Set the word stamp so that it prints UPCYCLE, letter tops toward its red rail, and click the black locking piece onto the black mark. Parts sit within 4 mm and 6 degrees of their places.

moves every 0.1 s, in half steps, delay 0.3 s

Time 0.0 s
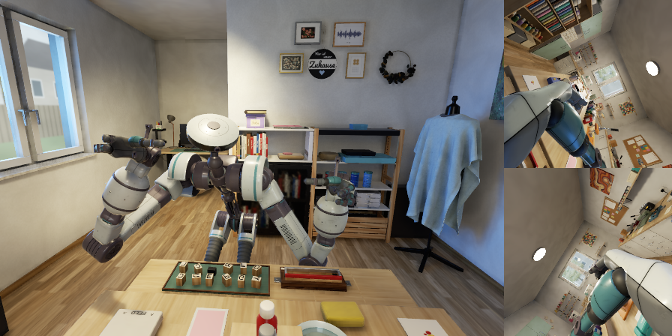C513 R418525425569485430428488431119t521486652i530630654m506630655e346638487 L560565455418487444445490583119t521513652i530370654m506370654e574683529

hold
R500496500e509502497 L500498500
R499488502e532506491 L500490500e511488518
R501480503e548506488 L501480503e519478531
R503470503e554498490 L501470503e521468534
R501460503e553486492 L501462503e516460530
R499454502e550476493 L500454500e515452526
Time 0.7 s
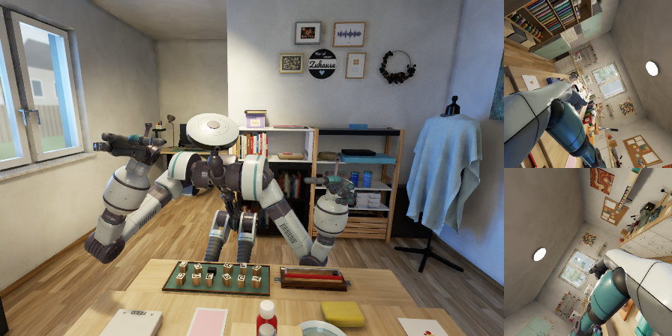C513 R418523426570485430428488431119t521486652i530630654m506630655e349638486 L560563455418487444445490583119t521513652i530370654m506370654e575682530

R498448499e549470490 L500448500e520448523
R500440500e550460487 L500442500e526442519
R500444500e543460490 L499444502e521444513
R502452501e532464498 L500452500498500499500e511452512
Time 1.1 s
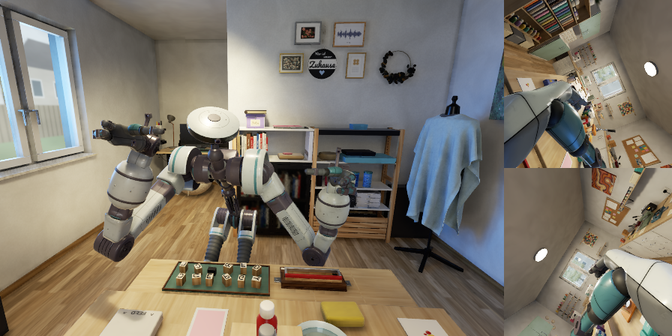C513 R418514426570485430428488431119t521486652i530630654m506630655e360635484 L560554456418487444445490583119t521513652i530370654m506370654e579673536

R500456500498502499500e527466500 L500456500e505456510
R500454500e525464500 L500456500e508456509
R500458500e525466502 L500458500e506456508
R500456500e525464502 L502456501e506456508
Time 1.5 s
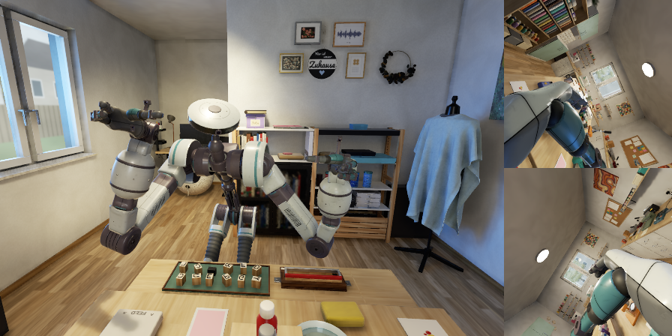C513 R419502426570484430428488431119t521486652i530630654m506630655e368627482 L560543456418487445445490583119t521513652i530370654m506370654e583661539

R500454500500500500500e525460500 L501454503e506454506
R499454502e523460501 L499454502e505456506
R499456502e522460503 L500456500e503456505
R500456500e522462505 L500458500e500456506
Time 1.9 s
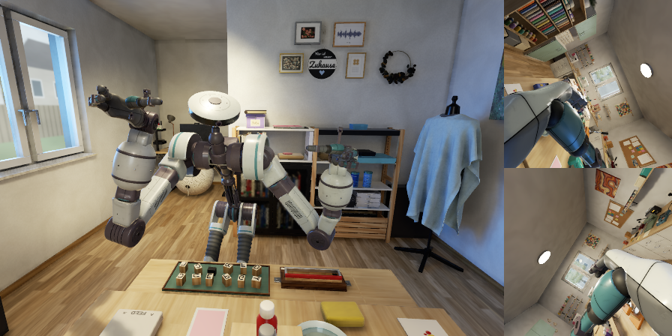C513 R418493426569484430428487432119t521486652i530630654m506630655e374619483 L561533456418487445445491583119t521513652i530370654m506370654e585651541

R502456501e523460505 L500456500e500456506
R501454503e523458507 L500454500499500502500e500454506
R499452502e522458509 L502454501e499454508
R499452502e524458510 L501454503e499452508
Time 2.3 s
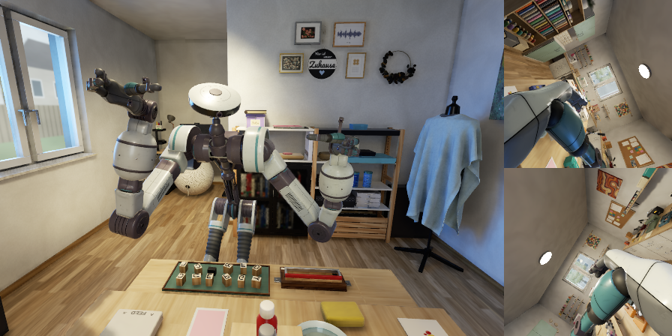C513 R418483427570484430428488432119t521486652i530630654m506630655e378610483 L560524456418487445445491583119t521513652i530370654m506370654e586642542

R501454503e523460514 L499454502e498454508
R502452501e525458514 L499454502e499452508
R500454500500500500500e529458515 L500454500e499452508
R500458500e529462520 L500456500e497454510
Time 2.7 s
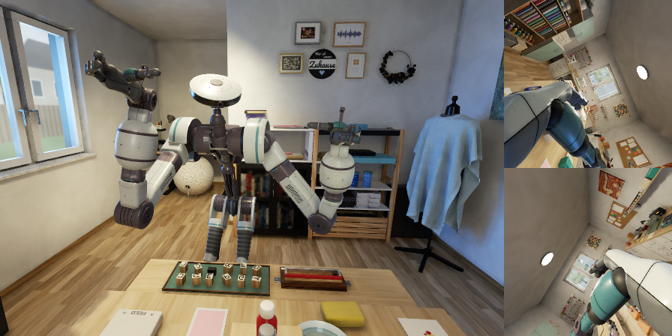C513 R419473427570484430428487431119t521486652i530630654m506630655e383601485 L561514456418486445446491583119t521513652i530370654m506370654e586632543

R499462497e531464522 L500460500e494456511
R499464497e534466525 L498464499e493458515
R499476496e533474534 L499474497e488464517
R500488494e532484531 L499486496503498499500e490472518
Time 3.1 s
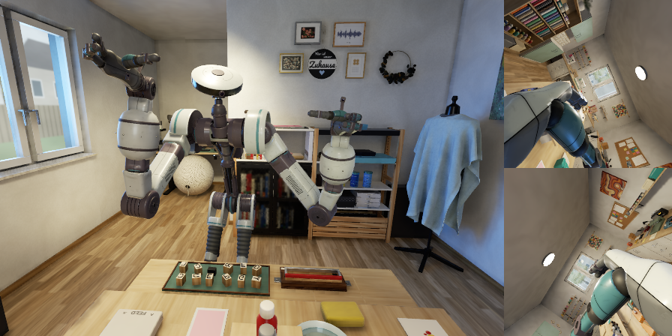C513 R419464427570484430428487431119t521486652i530630654m506630655e389593488 L561504456418485445446490583119t521513652i530370654m506370654e585622545

R498500493503502499500e532494518 L499496496e499482516
R499508491e523502505 L499502496503500499500
R499504496502500501500e511500497
Re504496495 L502496501
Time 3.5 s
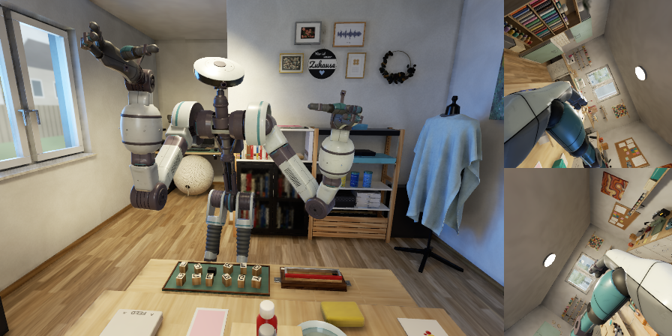C513 R418459426570484430428487431119t521486652i530630654m506630655e395587495 L560500456418486444445490583119t521513652i530370654m506370654e583614548

hold
hold
B500501500
B499505500
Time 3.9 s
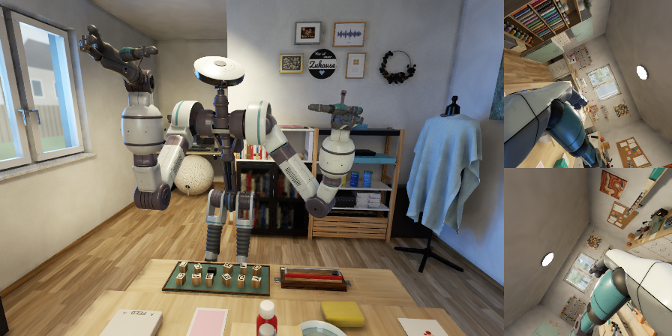C513 R418461425570485430428488431119t521486652i530630654m506630655e398588496 L560501455418487444445489583119t521513652i530370654m506370654e583613550

B497512500
R506496500 B496519500
B495525500
B494530500
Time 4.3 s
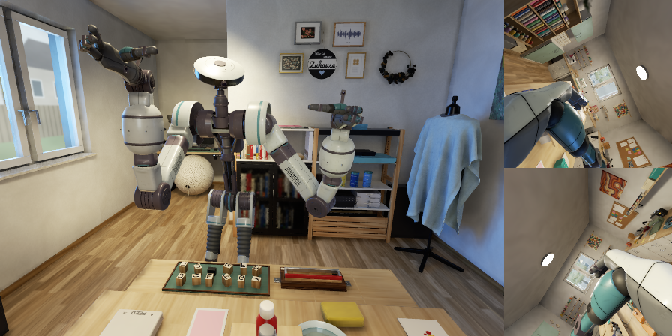C513 R419461425570485430428489431119t521486652i530630654m506630655e399587496 L561500455418487444445490583119t521513652i530370654m506370654e584613550

L504500499 B493533500
B493535500
B493535500
B493534500
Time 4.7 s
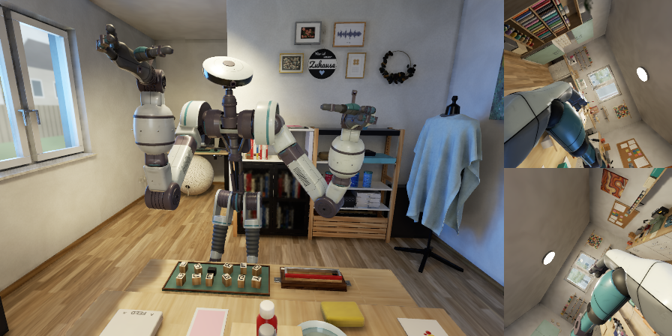C513 R431460426570485430428488431119t521486652i530630654m506630655e409587496 L573500456418487444445490583119t521513652i530370654m506370654e594613550

B493532500
B494529500
B495524500
B497519500
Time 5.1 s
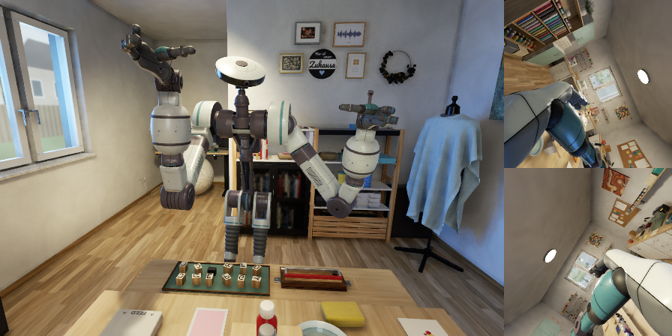C513 R444460426570485430428488431119t521486652i530630654m506630655e424587496 L586500456418487444445490583119t521513652i530370654m506370654e609613550

B498512500
B499505500
hold
hold
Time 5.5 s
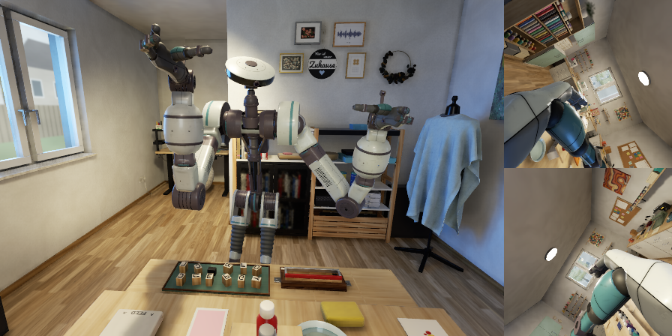C513 R456460426570485430428488431119t521486652i530630654m506630655e435587496 L598500456418487444445490583119t521513652i530370654m506370654e620613550

hold
hold
hold
hold
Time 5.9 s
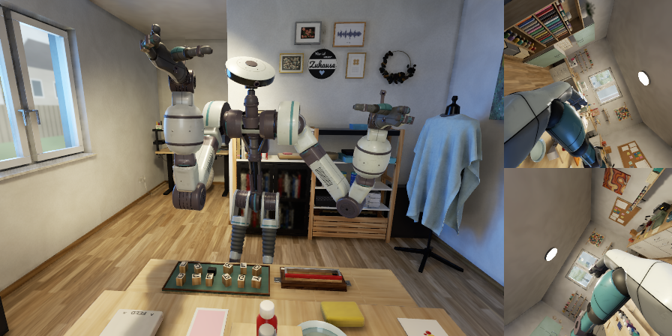C513 R455460426570485430428488431119t521486652i530630654m506630655e436587496 L598500456418487444445490583119t521513652i530370654m506370654e621613550

hold
hold
hold
hold
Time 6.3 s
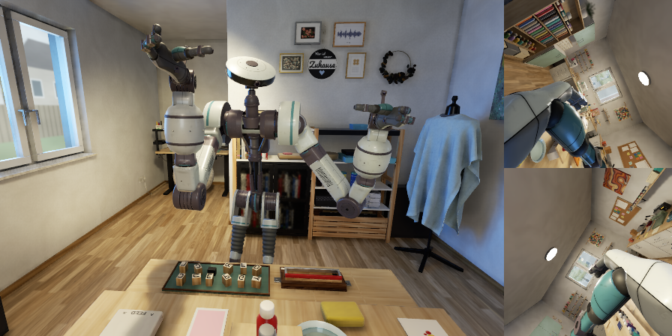C513 R456460426570485430428488431119t521486652i530630654m506630655e436587496 L598500456418487444445490583119t521513652i530370654m506370654e621613550

Lm500501500
Li498500500m500515501
Li495500500m500553484
Li493500499m502570455
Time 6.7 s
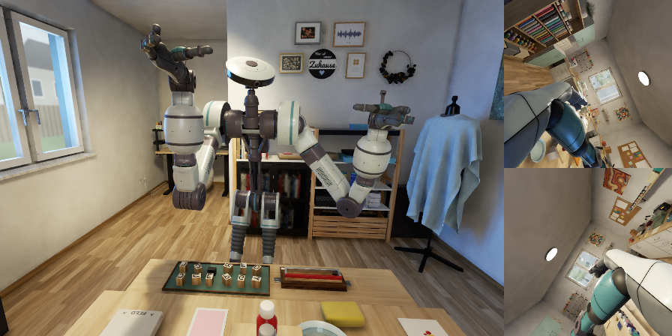C513 R456460426570485430428488431119t521486652i530630654m506630655e436587496 L598500456418487444445490583119t521513652i530370654m506370654e621613550

Li494500499m503555446
Lm502524459
hold
Lm500502492
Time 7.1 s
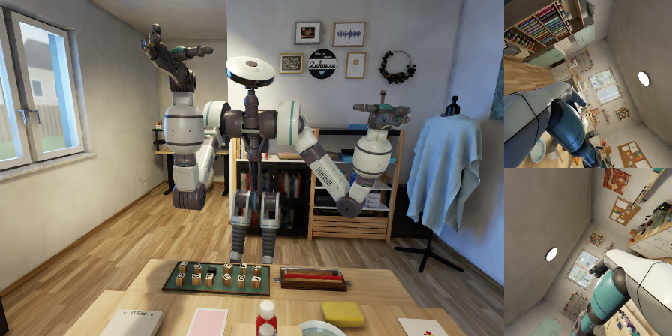C513 R456460426570485430428488431119t521486652i530630654m506630655e436587496 L598500456418487444445490583091t521514652i524371653m507434626e621613550

Lm500500495
R498500499 L498502499t500498500i499509502
R485500500500502500500e465500504 L493508496503500499500t500495501i500512502
R468500500500506500500e426496510 L485518489504500499500t500492501i500514501
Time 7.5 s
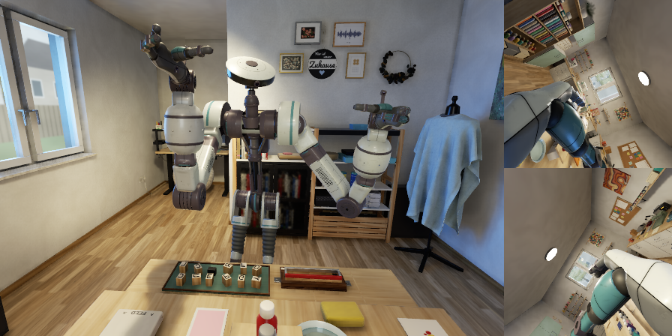C513 R456460426570485430428488431119t521486652i530630654m506630655e436587496 L598500456418487444445490583085t521514652i522371653m508446596e621613550

R436500503500510500500e378492522 L469532480508502496500t500491501i500512500
R406500504500516500500e348486536 L451548470512502495500t500490500i500511500
R380500508500520500500e368488540 L433568460517504493500t500489500i500510500
R370500513500522500500e411496537 L420582454520504490500t500489500i500511500
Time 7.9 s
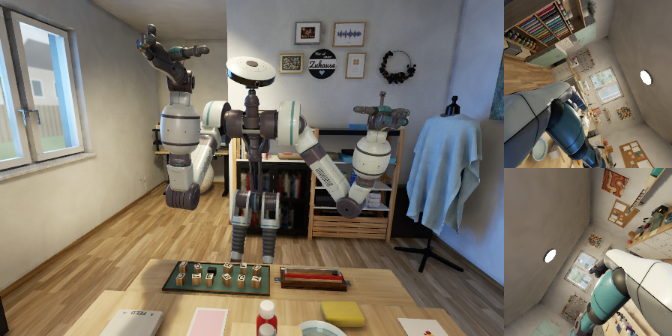C513 R452460426568485428426488433119t521486652i530630654m506630655e429587497 L596503454418489444445488583072t522507653i522385654m508446593e621614550

R381500517500520500500e440502531 L415590452521504486500t500489500i500511500
R400498517500518500500e454502527 L412590453519506485500t500489500i500511500
R429500513500514500500e469502519 L408592458519506485500t500489500i501511500
R453500510500510500500 L405592462520506483500t500489500i501511500
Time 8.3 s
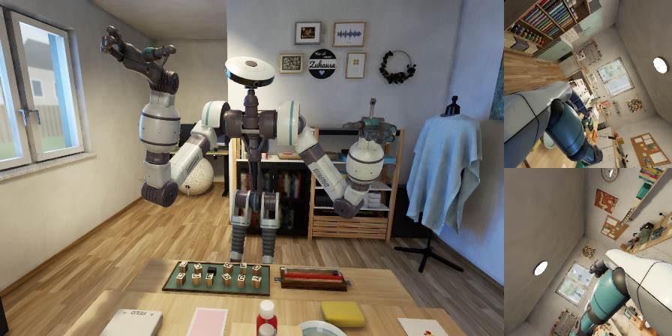C513 R426460427556485419417489445119t521486652i530630654m506630655e403585504 L582518445416500446447481582052t522494653i522398654m508446593e619615552

R478502503 L401592467519508481500t500489500i501511500
L401588469517510480500t500490500i500504500
L400588472515510480500t500490500i500504500
L396588478515510478500t500490500i500503500
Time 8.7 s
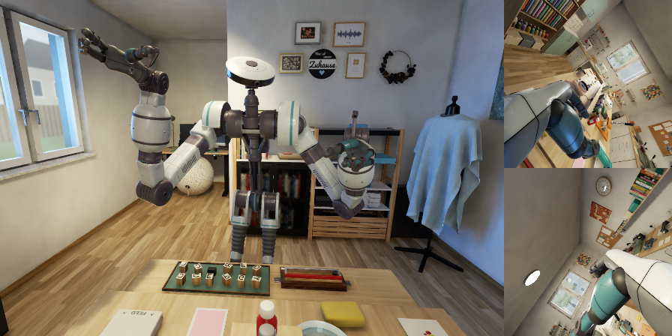C513 R412460429549485414413488452119t521486652i530630654m506630655e396585508 L562539436415517451448475582032t522481653i523412654m508446593e618616552

L395588481514510477500t500493498i501510498m500500498
L394586485512510475500t500501500i499500500m501500500
L390584488510512474500t499500500i500499500
L392584491510514474500t500497500i500502500m500499500
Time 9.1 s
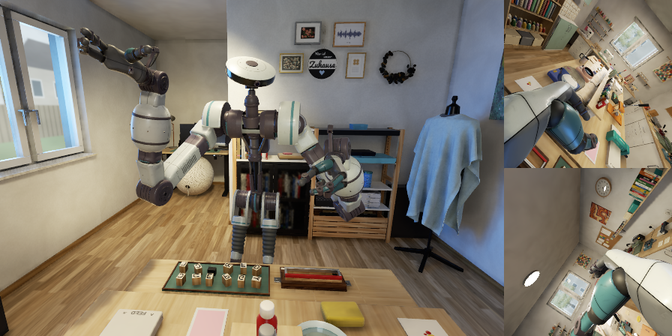C513 R412460429549485414413488452119t521486652i530630654m506630655e396585508 L540558431415535460450474583017t522469653i523417655m508446593e617615545

L390586495508514473500t502480495i503519494m500500497
L389584499507514473500t500499501i500499501m499500500
R499500502 L387584504505514472500t500496500i500501500m500501500
L389584507503516471500t499509502i498488503m500500502e444508457
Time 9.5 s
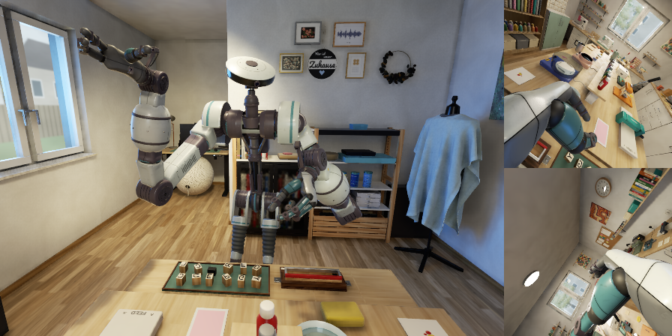C513 R412460429549485414413489452119t521486652i530630654m506630655e396585508 L521575429419550469453476585015t521468653i523419654m509446593e610616535

L388582511499516470500e442506458
L389580513498516468500e435506460
L390580517497518470500t500502501e431508466
L393578519495518469500e432508470
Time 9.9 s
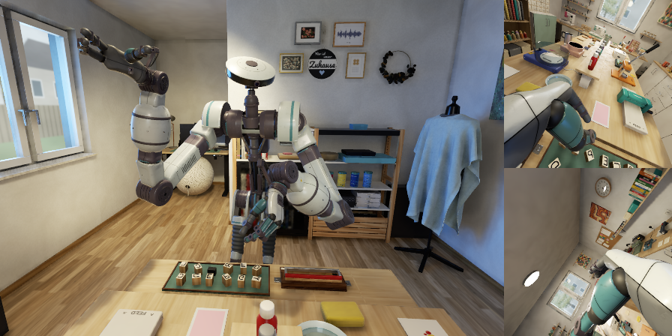C513 R412460429549485414413489452119t521486652i530630654m506630655e396585508 L498594429429567480457481589006t522461652i524423654m509446592e598618526

L410568520494516473500e440506477
L428550517494512479500e453504483
L452536512496508486500
L470524507499506491500
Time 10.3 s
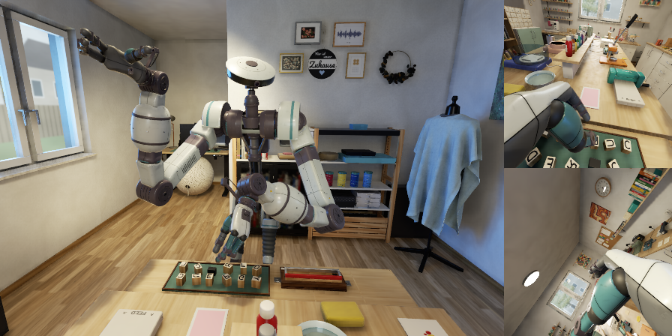C513 R412460429549485414413489452119t521486652i530630654m506630655e396586508 L473614433446583487467494594014t521466653i523418654m509446593e584620518

L488510505
L497502501
hold
hold
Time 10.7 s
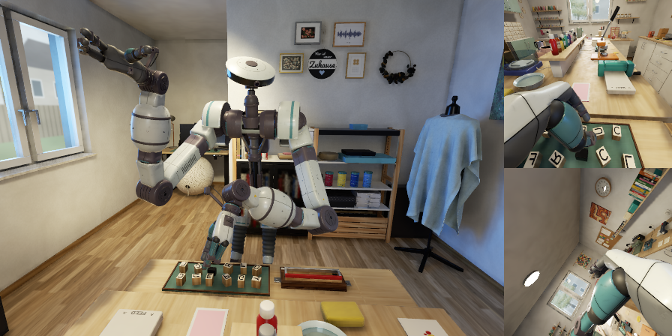C513 R412460429549485414413488452119t521486652i530630654m506630655e396585508 L463621435454588488472499596014t521466654i523418654m509446593e576621515

L495510496498500499500
L488520492498502499500
L484528491498502499500
L482530490498502499500
L487532494
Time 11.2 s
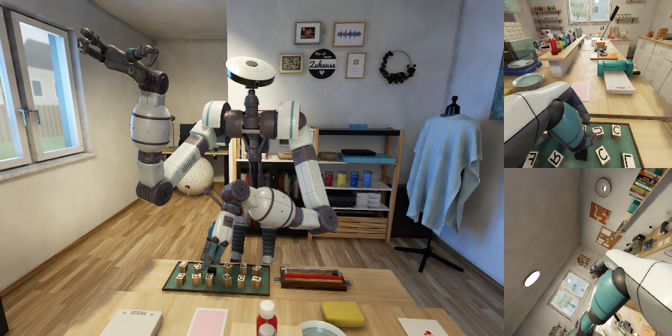C513 R412460429549485414413488452119t521486652i530630654m506630655e396585508 L463621435453588488472499596014t521466654i523418654m509446593e576621515

L494528498e505502506
L500524500
L502518501
L502514501
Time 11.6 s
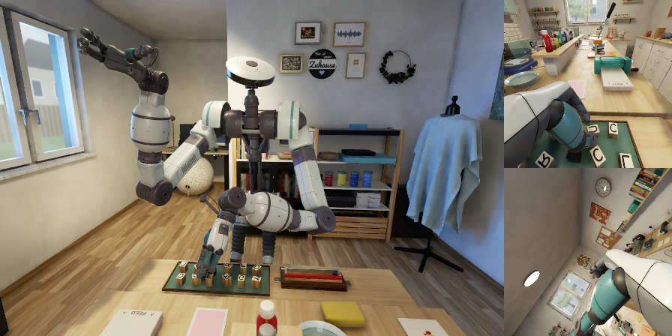C513 R412460429549485414413489452119t521486652i530630654m506630655e396585508 L460627433454588487474500596014t521466654i523418654m509446593e574622516

L500510500
hold
hold
hold
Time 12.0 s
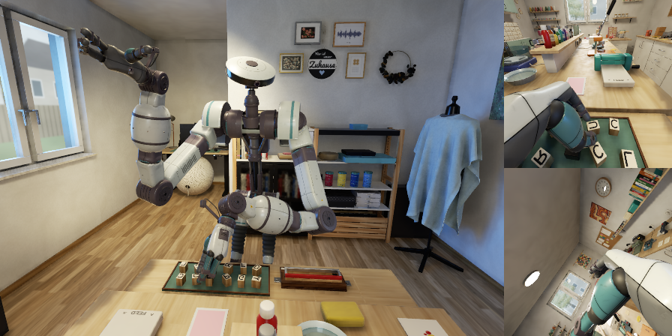C513 R412460429549485414413488452119t521486652i530630654m506630655e396585508 L460632433454588487473500596014t521466654i523418654m509446593e575622517

Lt500497500
Lt500494500i500503501
Lt500494500
Lt500495500i501505500
Lt500499499
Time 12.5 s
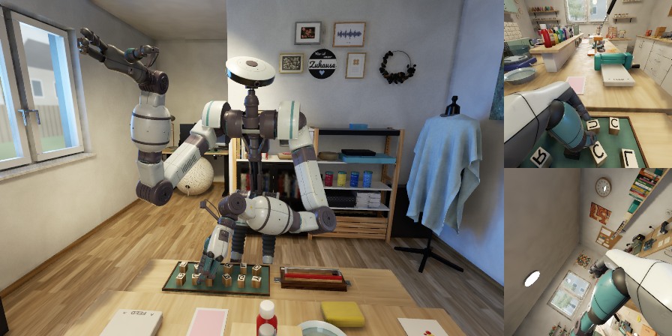C513 R412460429549485414413488452119t521486652i530630654m506630655e396585508 L460633433454588487473500596013t521465654i523418654m509446593e575622518

Lt500493498i501508498m500500498
Lt501487496i502514496m500501496
Lt501483495i502517495
L500498500m500500496
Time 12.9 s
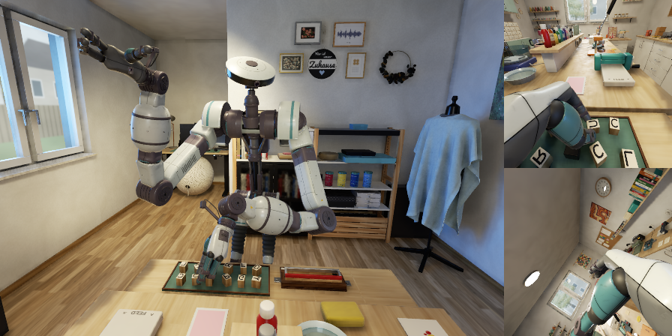C513 R412460429549485414413488452119t521486652i530630654m506630655e396585508 L460632433454588487473500596007t522461653i524422655m509446593e575622518

L500484500t502484495m500500496
L500466500m500500496
L500444500m500500496
L504432501500502500500e497482470
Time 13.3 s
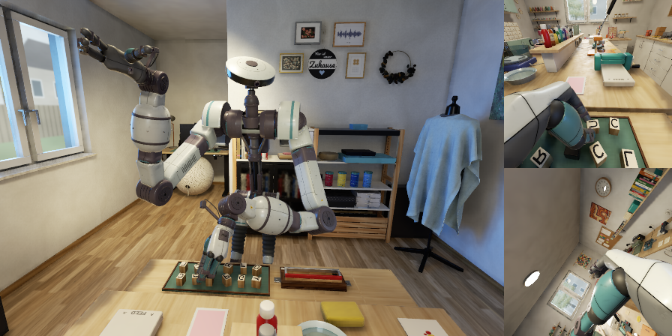C513 R412460429549485414413488452119t521486652i530630654m506630655e396585508 L460632433454588487473500596004t521459653i524424655m509446588e575622518

L517436499500514500500m500500496
L539454498501526498500
L568478496501546498500m500500496
L592494495503564499500
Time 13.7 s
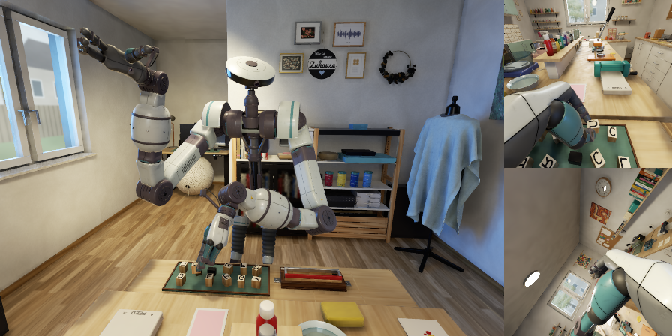C513 R412460429549484414413488452119t521486652i530630654m506630655e396585508 L460620433453588487475501597004t521459653i524423655m509446584e574620514

L605500493502572501500
L604498495501572503500m500498499
L602500497502572501500
L600500494504572501500
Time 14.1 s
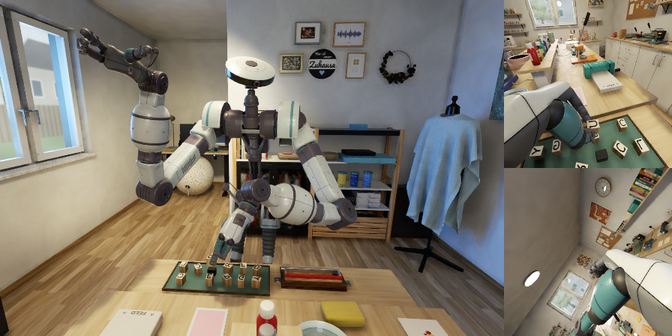C513 R412460429549485414413488452119t521486652i530630654m506630655e396585508 L475616433454589505511500599004t521459653i524423655m509446580e594611510

L601498492504572501500
L602500495504574501500
L604500497502576501500
L606500498502578501500
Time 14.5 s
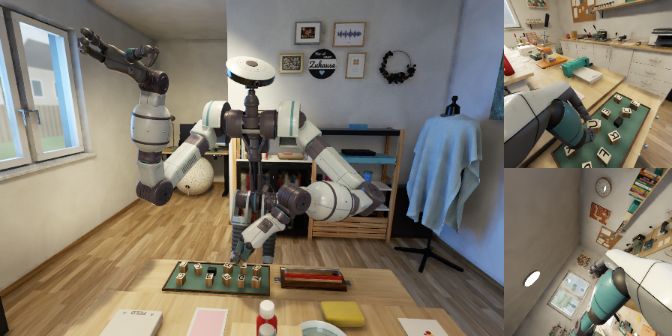C513 R412460429549485414413488452119t521486652i530630654m506630655e396585508 L493616434461589525553500585005t521459653i524423655m509444579e620592509

L606500498503580499500
L595504499504572499500
L574508498504558499500
L548510501503538499500
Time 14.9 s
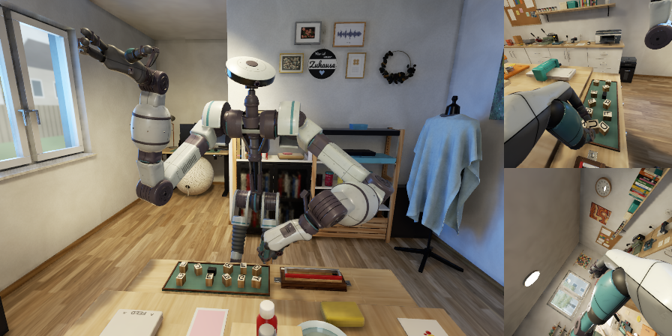C513 R412460429549485414413488452119t521486652i530630654m506630655e396585508 L516616435479589541589500546005t521459653i524423655m509444579e625582505

L525508500501520496500
L512506502501510496500
hold
hold
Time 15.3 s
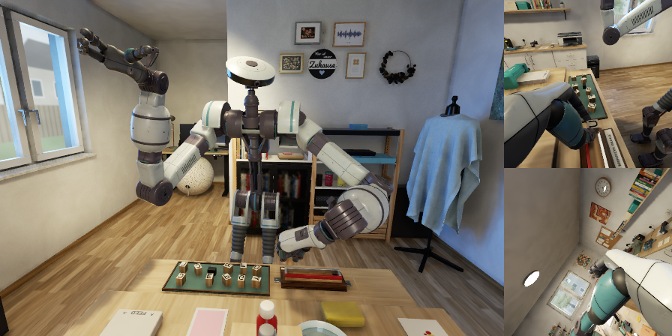C513 R412460429549485414413489452119t521486652i530630654m506630655e396585508 L533617435498589546600500504005t521459653i524423655m509444579e622580499

hold
L497508495503498499500
L496514492504498499500
L496520492
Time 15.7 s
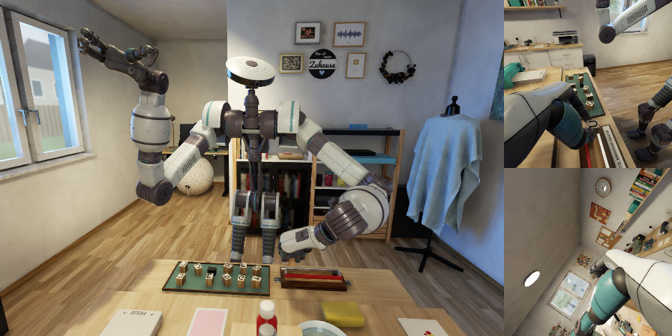C513 R412460429549485414413488452119t521486652i530630654m506630655e396585508 L534617435500588547600499502005t521459653i524423655m509444579e621579498

L499522497502500501500
L500522500t503484495
L500520500
L500518500
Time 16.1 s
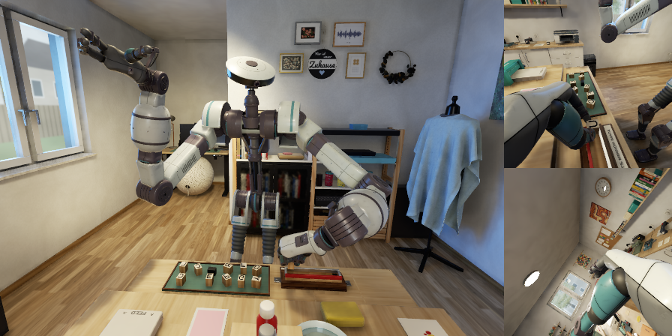C513 R412460429549485414413489452119t521486652i530630654m506630655e396585508 L533620434500587549600499502005t521459653i524423655m509444579e620580498

L497516501
L497514501
L498512499
L498508499
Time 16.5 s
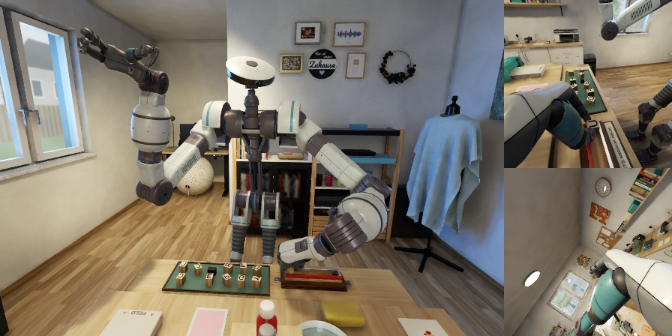C513 R412460429549485414413488452119t521486652i530630654m506630655e396585508 L533625434500587549600499503005t522459653i524423655m509444579e619582498

hold
hold
Lt501492498i501508498
Lt499500500i500501500
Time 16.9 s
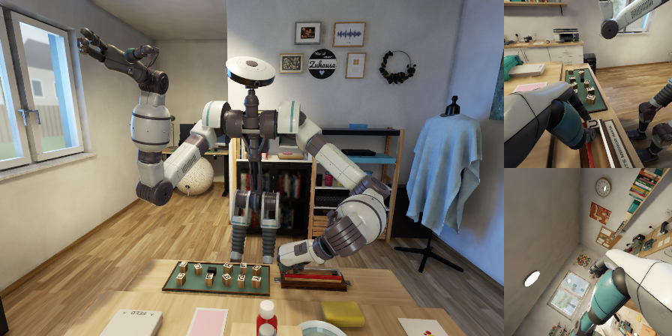C513 R412460429549485414413488452119t521486652i530630654m506630655e396585508 L533626434500587549600499502005t523459653i524424655m509444579e618583498

Lt500501500i500499500
hold
L500502500t500500499i500499500
Li500499500
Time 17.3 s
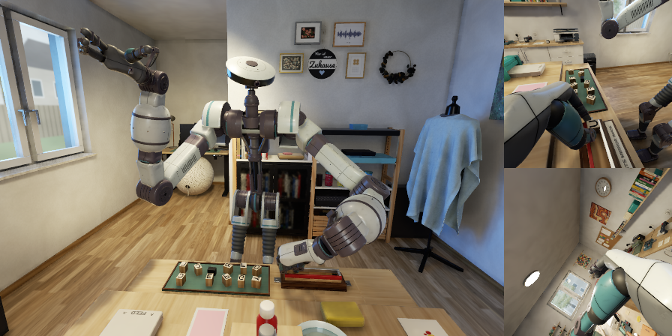C513 R412460429549485414413488452119t521486652i530630654m506630655e396585508 L533626434500587549600499502007t522461653i523423655m509444579e618583498

Lt500503500i499496500
Lt500503500i499495500
hold
Li500499500m500500502
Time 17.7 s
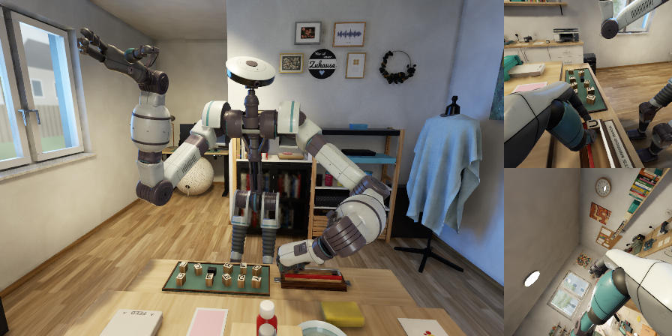C513 R412460429549485414413488452119t521486652i530630654m506630655e396585508 L533627434500587549600499502009t522462653i523422655m509444579e618583498

L500492500i500501500m500502508
L500480500t499501501m500502509
L500466500499498502500m500501508
L497458501499496502500m500499505
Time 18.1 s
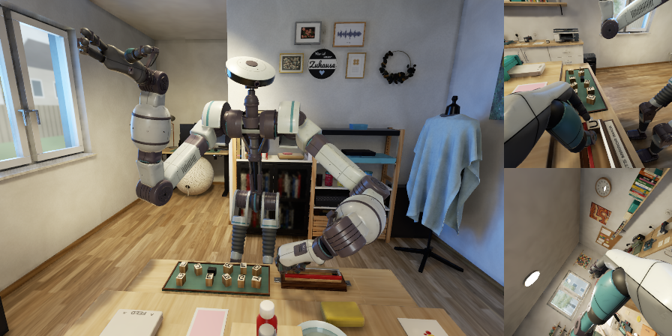C513 R412460429549485414413488452119t521486652i530630654m506630655e396585508 L533627434500587549600499502014t522465653i523417655m509444580e618583498

L493462502500488500500m500500503
L483478501500474500500m500500503
L470494503500454500500
L458500506498436499500m500500502
